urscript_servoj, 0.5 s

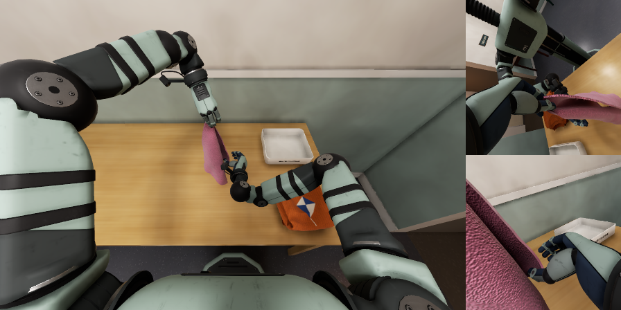R joints 81 15 50 107 -57 86 -35, 539 13 197, 68 61 -42, 67 -74 1, 34, tips 12 16 104, 18 63 105, 3 62 105, -11 63 102. L joints 132 8 37 61 10 -96 -148, 510 68 414, 13 -21 -97, 94 35 6, 0, tips 17 -35 106, 17 -46 107, 6 -42 106, -10 -38 102. Torso joints 812. Base. Head 0 52. Camera 131 0 738, 61 0 -79, 0 -100 0
servoj([1.4122, 0.2568, 0.8697, 1.8730, -0.9979, 1.5051, -0.6109]) # right
rq_move(147) # right
set_thumb([0.012, 0.016, 0.104]) # right
set_index([0.018, 0.063, 0.105]) # right
set_middle([0.003, 0.062, 0.105]) # right
set_ring([-0.011, 0.063, 0.102]) # right
servoj([2.3008, 0.1386, 0.6401, 1.0662, 0.1735, -1.6780, -2.5915]) # left
rq_move(255) # left
set_thumb([0.017, -0.035, 0.106]) # left
set_index([0.017, -0.046, 0.107]) # left
set_middle([0.006, -0.042, 0.106]) # left
set_ring([-0.010, -0.038, 0.102]) # left
set_torso([0.812])
set_base([0.000, 0.000, 0.0000])
set_head([0.0004, 0.9082])

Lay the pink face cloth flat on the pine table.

servoj([1.4210, 0.2395, 0.8519, 1.8722, -1.0043, 1.5190, -0.5971]) # right
rq_move(184) # right
set_thumb([0.012, 0.022, 0.104]) # right
set_index([0.018, 0.057, 0.105]) # right
set_middle([0.003, 0.055, 0.105]) # right
set_ring([-0.011, 0.057, 0.102]) # right
set_thumb([0.016, -0.063, 0.093]) # left
set_index([0.016, -0.029, 0.100]) # left
set_middle([0.004, -0.033, 0.102]) # left
set_base([0.000, 0.000, -0.0001])
